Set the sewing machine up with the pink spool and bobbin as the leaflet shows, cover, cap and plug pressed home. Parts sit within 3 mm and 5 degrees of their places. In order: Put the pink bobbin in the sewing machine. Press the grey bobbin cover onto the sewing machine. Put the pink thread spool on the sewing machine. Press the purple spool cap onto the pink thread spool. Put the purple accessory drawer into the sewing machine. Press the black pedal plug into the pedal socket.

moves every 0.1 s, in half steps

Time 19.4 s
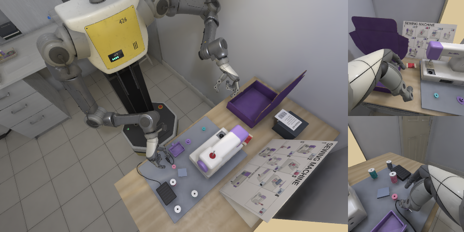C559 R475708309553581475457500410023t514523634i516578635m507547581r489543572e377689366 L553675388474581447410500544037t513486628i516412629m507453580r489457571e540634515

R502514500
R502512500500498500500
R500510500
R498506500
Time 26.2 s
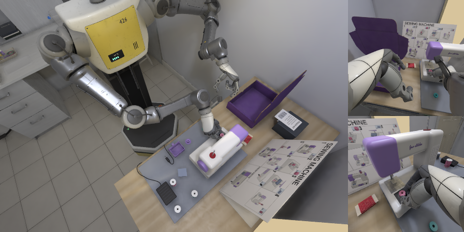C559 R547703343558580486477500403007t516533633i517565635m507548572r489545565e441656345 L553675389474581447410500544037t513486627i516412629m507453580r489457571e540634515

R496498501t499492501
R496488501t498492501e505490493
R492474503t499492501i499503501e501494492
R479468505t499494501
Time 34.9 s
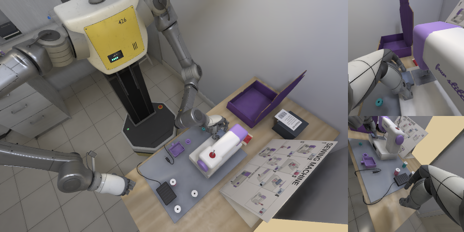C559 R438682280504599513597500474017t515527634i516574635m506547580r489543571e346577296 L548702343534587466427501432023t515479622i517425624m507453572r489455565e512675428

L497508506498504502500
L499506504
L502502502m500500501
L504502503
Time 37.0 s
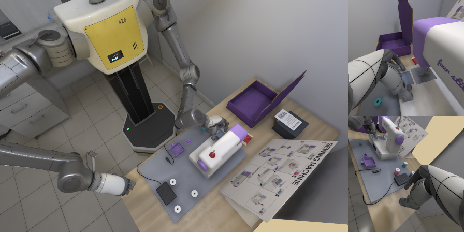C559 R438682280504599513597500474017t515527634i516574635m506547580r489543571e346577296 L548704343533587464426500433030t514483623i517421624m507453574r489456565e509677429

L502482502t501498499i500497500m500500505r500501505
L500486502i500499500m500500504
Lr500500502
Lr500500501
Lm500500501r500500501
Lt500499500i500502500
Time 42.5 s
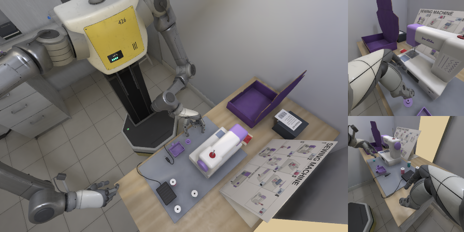C559 R419683278514584553597500475017t515527634i516574635m506547580r489543571e350574295 L512694341513581443403499476041t512490634i516413636m507453580r489457571e504683442

R476500499519500496500e505522495 L451506457490538501500t502489500i500505500
R488498500e505518495 L454506453490536501500t500499500
L456506450490536501500t500497500i501508499m500500498r500499498
L459506448490538501500t500501500i500502500m500500501r500499500
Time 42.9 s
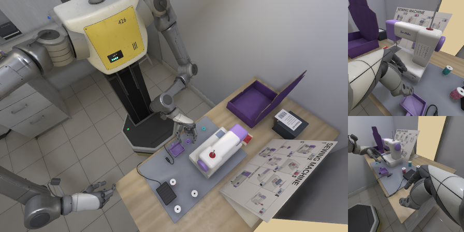C559 R417682277515580558597500475017t515527634i516574635m506547580r489543571e350577295 L501696330497577437400498503032t513484634i517420635m507453579r489456570e506682441

L461508446490536501500t501498500m500500501r500500501e524486487
L463510443490536501500t500501500r500501501e527482481
L466510437490536501500t500496500i500504499m500500499r500500499e526480475
L473512432490538503500t500499500i500499500m499500500r500500499e526478469
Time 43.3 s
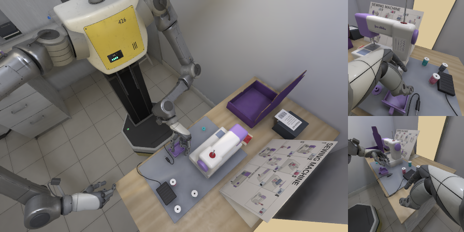C559 R417682277515581557597501475017t515527634i516574635m506547580r489543571e350576295 L492698316480573435404500529030t513482634i516420635m507453580r489456571e511679437

L480514423490538503500t501498500m500500501e527476461
L492520414490536503500m500500501r500500501e525470449
L502522409491532505500e520466440
L509516422493526505500e514468445
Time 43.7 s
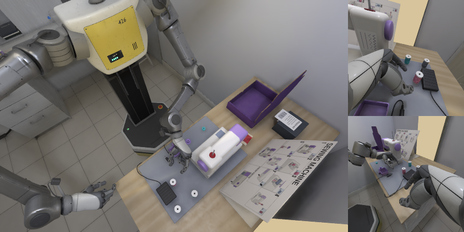C559 R417682277515581557597501475017t515527634i516574635m506547580r489543571e350576295 L489703298462568438415500552030t513481634i516417636m507453581r489456572e515673427

R499498504 L510510445495518503500e506476456
L508502473e502486474
L505498493498502500500
hold
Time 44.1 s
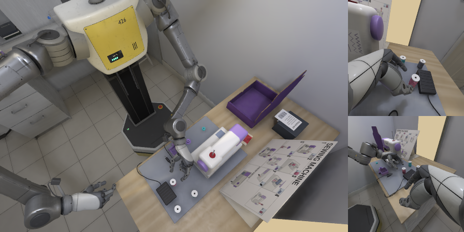C559 R417683277515581557597501475017t515527634i516574635m506547580r489543571e350576295 L489704292457567439418500557030t513481634i516417636m507453581r489456572e516670422

L502498502
hold
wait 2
R500496502 L500498500
hold
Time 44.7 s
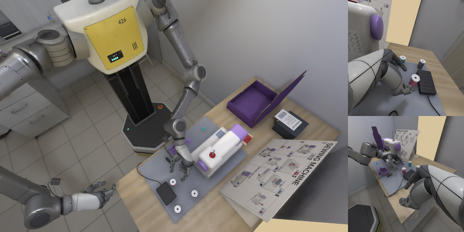C559 R417682277515581557597500475017t515527634i516574635m506547580r489543571e350576295 L489704292458567439418500557030t513481634i516417636m507453581r489456572e516670422

R500498502
hold
hold
L488514484t501497500i500504500
L478526467t501495500i500506500
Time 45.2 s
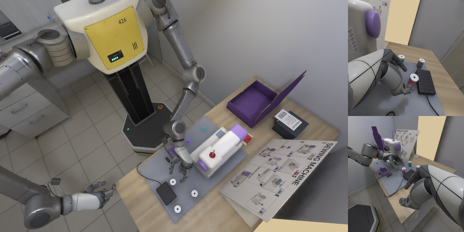C559 R417682277515581557597501475017t515527634i516574635m506547580r489543571e350576295 L489706290457567439418500557029t513481634i516418636m507453581r489456572e514670420

L480522471
L488512484t501496501i500506500
L495506495i500506500
L498502500t501496500i500506500
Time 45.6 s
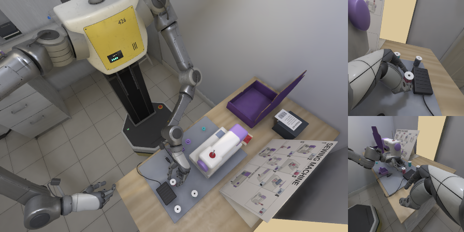C559 R417683277515581558597501475017t515527634i516574635m506547580r489543571e350576295 L485709285457567439418500557020t514476635i517426636m507453581r489456572e509671416

L500500502t501494500i500506500
Lt501494500i500506500
Lt501495500i500506500
L500498502t500497499i500505499m500500499
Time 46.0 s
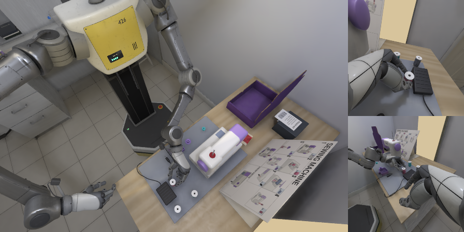C559 R417682277515581557597500475017t515527634i516574635m506547580r489543571e350576295 L485710285458567439418500557013t515471635i517431636m507453581r489456572e508671416

L500496502t501490497i502511496m500500497r500500497
L501484504t501483495i502516494m500500496e511492493
L501466508t501481494i502516494r500500497e521488497
L504442517t502481495i503517495m500500497r500500497e530486502
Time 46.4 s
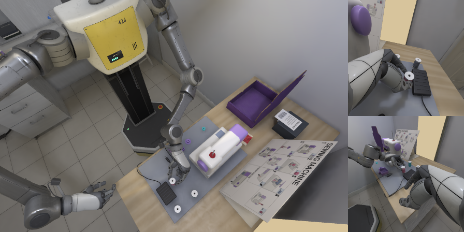C559 R417683277515580558597501475017t515527634i516574635m506547580r489543571e350576295 L485705286458567439418500557011t515470634i517433635m507453577r489456568e511670416

L507422525500498500500t502482495m500500497r500500497e537482509
L510406532500496500500t501482495m500500497r500500497e543480510
L511398536500496500500t501482495i502517494m500500497r500500497e545476508
L517396537500496500500t501482495m500500497r500499497e546472506
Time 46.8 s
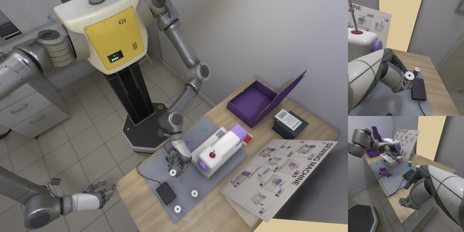C559 R417682277515580558597500475017t515527634i516574635m506547580r489543571e350576295 L488685293459567438416500555011t515470634i518433636m507453573r489456564e520666419

L525396536500496500500t502482495m500500497r500499497e546468504
L536398535500496500500t502482495m500500497e546464504
L542400534500494500500t502482495m500500497r500499498e546462502
L546402533500494500500t502482495m500499498e546458502
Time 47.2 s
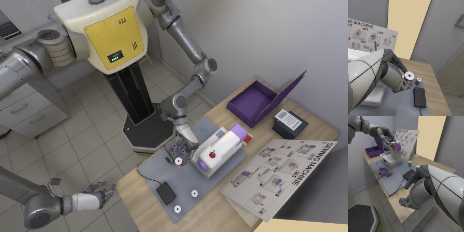C559 R417683277515580558597501475017t515527634i516574635m506547580r489543571e350576295 L496664300462567436414500551011t515470634i517433636m507452569r489455561e530659420

L550404531500494500500t502482495m500499498r500499499e544456502
L556406530500494500500t502482495e544454502
L559408528500494500500t502482495e544452504
L565414527500492500500t502482495e542450506
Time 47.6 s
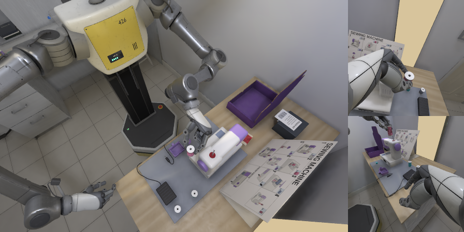C559 R417683277515580558597501475017t515527634i516574635m506547580r489543571e350577295 L507647304465567435412500548012t515470634i517433636m507452567r489454560e540650422

L572422522500492500500t502482495
L583452513500492500500t502482495
L586482504500492500500t502482495
L565508499500494500500t502482495
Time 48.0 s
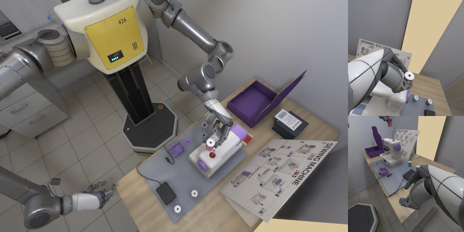C559 R417682277515581557597501475017t515527634i516574635m506547580r489543571e350576295 L526636306469567433409500542012t515470634i517433636m507452567r489454560e547642426

L536518499t502482495
L514514500t502482495
L504504503t502482495
Lt502482495
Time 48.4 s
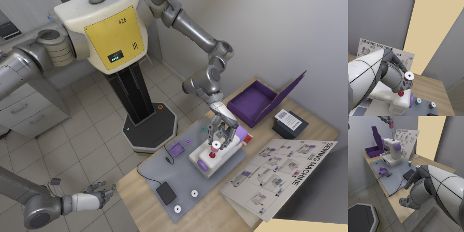C559 R417683277515581557597500475017t515527634i516574635m506547580r489543571e350576295 L529639306469567433409500541012t515470634i517433636m507452567r489454560e547643428

Lt502482495
Lt502482495
Lt502482495
L499498504t502482495
Lt502482495
Lt502482495
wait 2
L501506504e502498500
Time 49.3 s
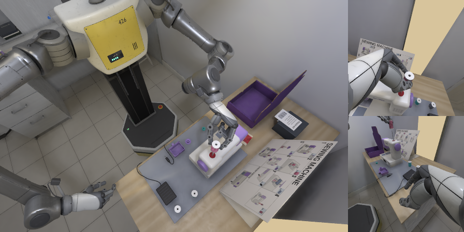C559 R417682277515581557597500475017t515527634i516574635m506547580r489543571e350576295 L529639306469567432409500541012t515470634i517433636m507452567r489454560e547643428

L503514505500500502500e501502504
L503518505
L501522504
L499536504
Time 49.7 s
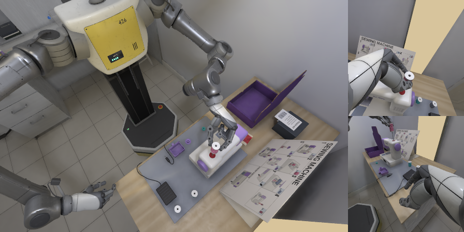C559 R417682277515581557597501475017t515527634i516574635m506547580r489543571e350576295 L529644306469567432409499541012t515470634i517433636m507452567r489454560e547645429

L499550504
L499556504e485526510
L499554504e486522510
L499540504
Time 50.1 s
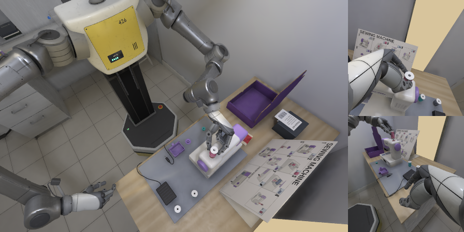C559 R417682277515581557597501475017t515527634i516574635m506547580r489543571e350576295 L529656306469567433409499541012t515470634i517433636m507452567r489454560e544650432

L499524504
L500510502
hold
hold
Lt502487497i501513496
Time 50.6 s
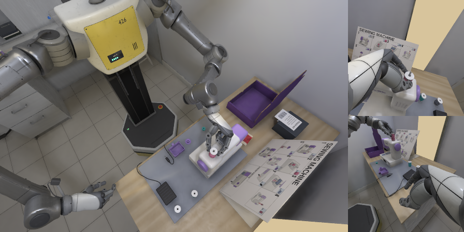C559 R417682277515581557597500475017t515527634i516574635m506547580r489543571e350576295 L529658306469567432409499541012t515470634i517433636m507452567r489454560e543652433

L501496504t500495499i500504499
Lt500501500i501500500
Li501499500
hold
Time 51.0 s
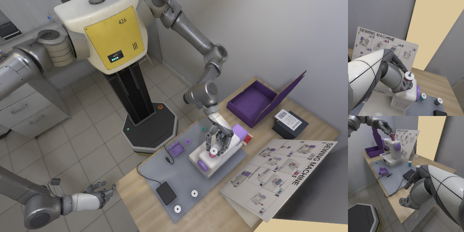C559 R417683277515581557597501475017t515527634i516574635m506547580r489543571e350577295 L529658306469567432409499541014t515472634i518431636m507452567r489454560e543652433

L501496506t500501500i500499500
L507490525t500503500i500498500
L510486548502502498500t499506500i499492500m500501504r500501503
L495502566506508497500t499505500m500501506r500501506
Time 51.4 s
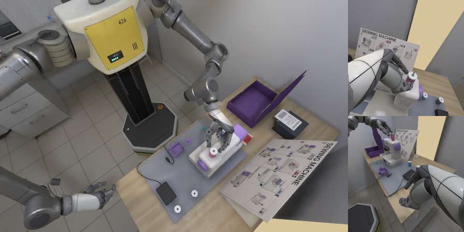C559 R417683277515580558597500475017t515527634i516574635m506547580r489543571e350576295 L530657311469568433409500542019t514475634i517427636m507452568r489454561e544652437

L472524575509516495500t500502500i499496500m500500506r500501506e518496561
L458548573509520495500t500499500m500500507r500501506e511502564
L457560567509520495500m500500506r500501505
L460572557509518495500m500501504
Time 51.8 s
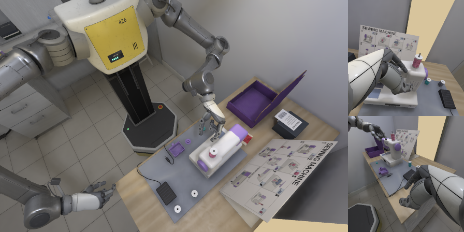C559 R417682277515581557597500475017t515527634i516574635m506547580r489543571e350577295 L523666326464573442415500553022t514476634i516423636m507453577r489456569e547653451

L465580550509516495500m500500502
L470586544507514495500m500500502e484520544
L474588541506514497500
L476590539506512497500
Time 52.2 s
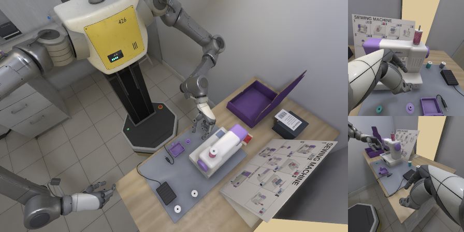C559 R417682277515580558597501475017t515527634i516574635m506547580r489543571e350576295 L517682335462577449420500561022t514476634i516423636m507453580r489456571e543658461

L477592537505510497500
L477592535505510497500e474528531
L477586533505510497500e478522525
L482568528503508496500e479518519
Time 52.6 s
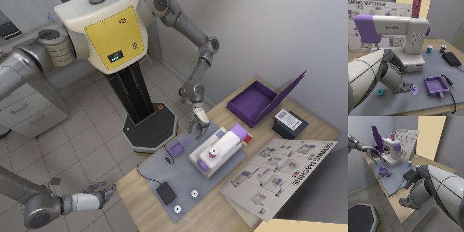C559 R417682277515581557597500475017t515527634i516574635m506547580r489543571e350577295 L512702343460580455426500567022t514476634i516423636m507453580r489456571e537664469

L487548520502506498500
L494522511
L497506506
hold
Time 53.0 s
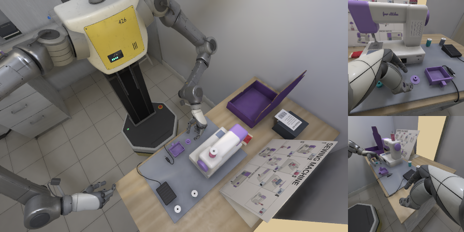C559 R417682277515581557597500475017t515527634i516574635m506547580r489543571e350577295 L509711346459581458428500569022t514476634i516423636m507453580r489456571e535666471

hold
L486510482t501498500i500504500
L474522468t501495500i500507499
L477524473t501495500i500507499
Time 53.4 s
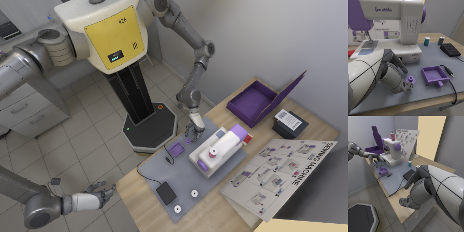C559 R417682277515581557597501475017t515527634i516574635m506547580r489543571e350577295 L506714342459581458428500570016t515472634i517428635m507453580r489456571e532669467

L489518488t501495500i500506500
L496512499t501496500i500504500
L499506504t500496500i500505500
Lt501496500i501505500
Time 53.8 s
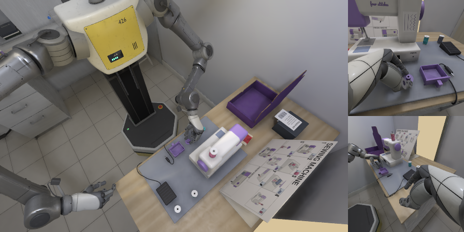C559 R417682277515581557597500475017t515527634i516574635m506547580r489543571e350577295 L505716341459581458428500569009t515468634i517433635m507453580r489456571e530671465

Lt501496500i501505500
Lt501495500i500499500
Lt501494500i499499500
Lt501493500
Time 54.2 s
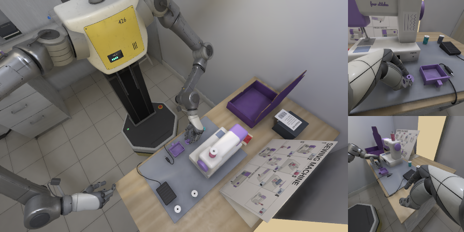C559 R417682277515581557597500475017t515527634i516574635m506547580r489543571e350577295 L505716341459581458428500569006t516466635i517435636m507453581r489456571e530670465

L502488500t501492500
L502472498t501492499e515488492
L505450495t501494498i501507498m500500499e526478485
L505430491498498500500t501489496i502514496m500500497r500500498e531474480
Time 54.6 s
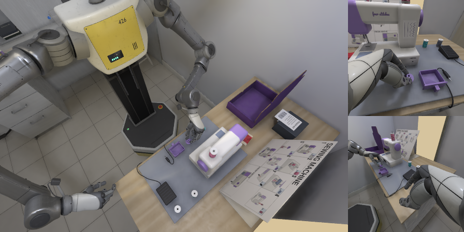C559 R417683277515580558597501475017t515527634i516574635m506547580r489543571e350577295 L506709340459581458428500569003t516462635i516433636m507453580r489456571e533668464

L510414485t502483493i504520493m500500496r500500497
L511404481500498500500t501486495i502515495r500500497
L515400478t501490497i501511497m500500497r500500497
L518400474500498500500t501490497m500500497r500500497e541452453
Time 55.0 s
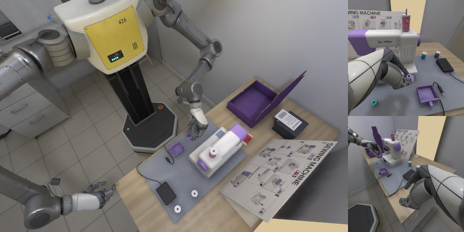C559 R417682277515581557597501475017t515527634i516574635m506547580r489543571e350577295 L508689335460581457427500568003t516462635i516434636m507453576r489456567e540661458

L518402470500496500500t501490497m500500497r500500497e541450449
L522404469t501490497m500500497r500499497e537448449
L525406465500498500500t501490497m500500497r500499497e533448448
L527406463500496500500t501490497m500500497e530446446
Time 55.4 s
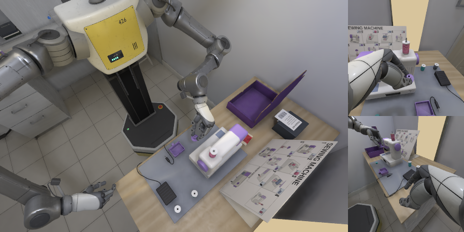C559 R417682277515581557597501475017t515527634i516574635m506547580r489543571e350577295 L513668327461581456425500566003t516463635i517434636m507452572r489455563e548650447

L529408462t501490497m500500497r500499498e527444447
L532410460500498500500t501490497m500499497
L534414456500498500500t501490497
L539420453500496498500
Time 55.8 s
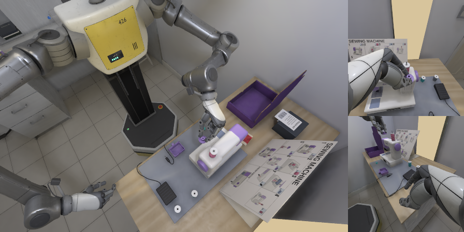C559 R417682277515581557597501475017t515527634i516574635m506547580r489543571e350577295 L520650317462581455424500565004t516463635i517434636m507451569r489454561e553638436

L544442447
L546466446498498500500e502464456
L536494460498498500500t501489497
L521514481t501487496i502513496r500499499
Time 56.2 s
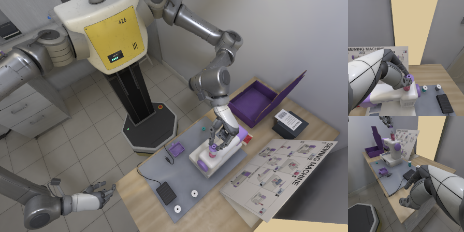C559 R417683277515581557597501475017t515527634i516574635m506547580r489543571e350576295 L528645307463581455423500564004t516463635i517434636m507451568r489454561e554630428

L509516495t501485495i502514495
Lt501490497i502510497
Lt501490497
Lt501490497r500500501
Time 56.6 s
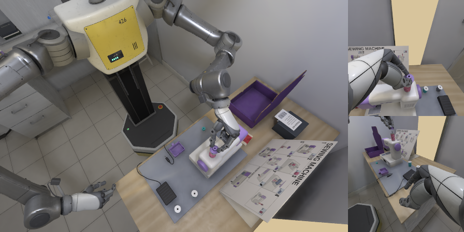C559 R417682277515581557597500475017t515527634i516574635m506547580r489543571e350576295 L529646306463581454423500563004t516463635i517434636m507451568r489453560e553632428

Lt501490497
L501504504502500502500
L503510505504500503500
L503512505
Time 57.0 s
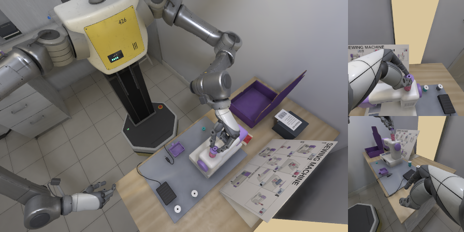C559 R417683277515581557597501475017t515527634i516574635m506547580r489543571e350576295 L529648306462581456423498563004t516463635i517434636m507451568r489453561e553632428

L502512502
L500518502
L500522502t501489497i501511497
L498522502t501490497i501510497
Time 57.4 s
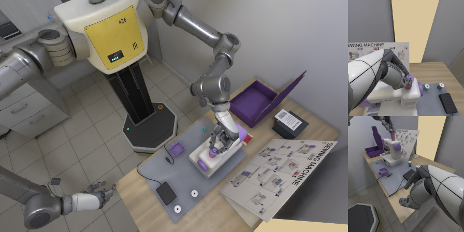C559 R417682277515581557597500475017t515527634i516574635m506547580r489543571e350576295 L529652306462581456423499563004t516463635i517435636m507451568r489453561e552634428

L496520499498500500500t501490497
L496526499498500500500t501488496i501511496
L494530497t502486496i502513496r500500499
L495532495500500500500t501484495i502515495
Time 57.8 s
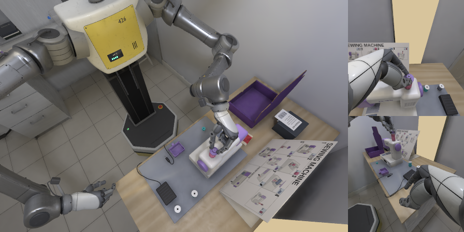C559 R417682278515581557597500475017t515527634i516574635m506547580r489543571e350577295 L529652306463581454423501563004t516463635i517434636m507451568r489453561e552636429

L495530495502500500500t502483494i503517494
Lt502481494i503519493m500500499
Lt502481494i503520493
Lt502481494
L496520497504500501500t502480494
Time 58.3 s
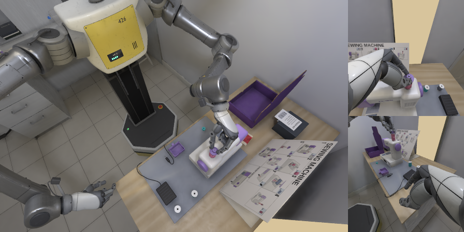C559 R417682278515581557597500475017t515527634i516574635m506547580r489543571e350577295 L529652306463580453423501563004t516463635i517434636m507451568r489453560e551636429

L498510498t502480494
L500500500504500501500t502481494
L500494502504500501500t502480493e507484495
L499492504t502480493
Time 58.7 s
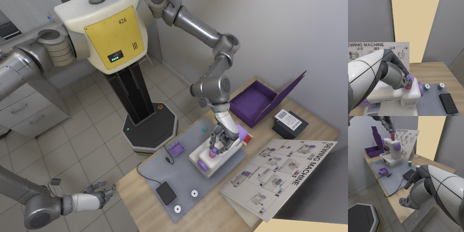C559 R417683277515581558597501475017t515527634i516574635m506547580r489543571e350577295 L529652306463582456423498563004t516463635i517435636m507451567r489453560e552634428

Lt502480493
Lt502480493
Lt502480493
Lt502480493
L499494504t501487495i501512495m500500502r500501502
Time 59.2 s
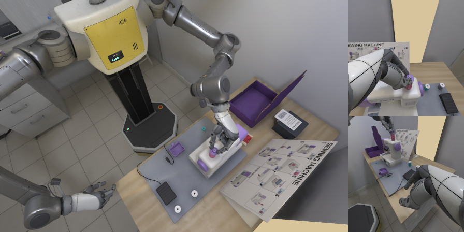C559 R417682277515581557597501475017t515527634i516574635m506547580r489543571e349576295 L529652306463582456422499563004t516463635i517435636m507451567r489453560e553634428

L500496502t500500498i500500498m499501508r500501506
Lt498508499i499492499m499500508r500504508
L499496504t498509500i499491500m500501509r500503508
Lr500501505
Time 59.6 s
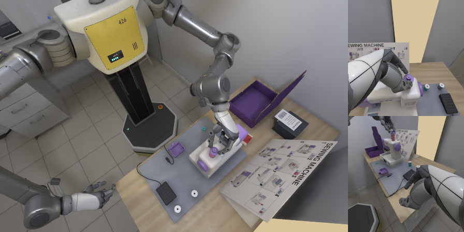C559 R417682277515581557597500475017t515527634i516574635m506547580r489543571e349576295 L529652306463582456423499563015t515471634i516427635m507453578r489457570e553634428

Lm500501504
Lt500501500
L501498504
L501488506
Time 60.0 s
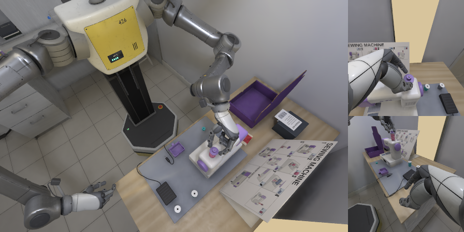C559 R417683277515580558597501475017t515527634i516574635m506547580r489543571e350576295 L529652306463582456422499563017t515473634i516426635m507453580r489457571e553634428

L501476508
L500464512502504498500
L498458516505510497500
L488470516507520491500
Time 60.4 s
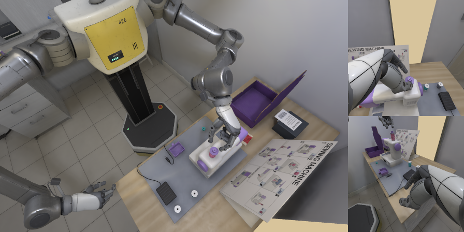C559 R417682277515581557597500475017t515527634i516574635m506547580r489543571e350576295 L529644309462583460426499567017t515473634i516426635m507453580r489457571e555629429

L475486517510528485500
L470496516512530484500
L469498518512530484500
L467506518511532481500
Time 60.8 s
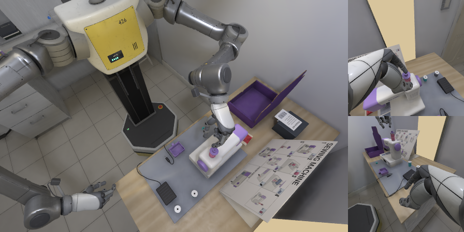C559 R417683277515580558597501475017t515527634i516574635m506547580r489543571e350577295 L523644312466591475442501582017t515473634i516426635m507453580r489457571e557622427

L467514518509532481500
L465524519505530480500
L465528519503530480500
L465534519501530478500e500496498
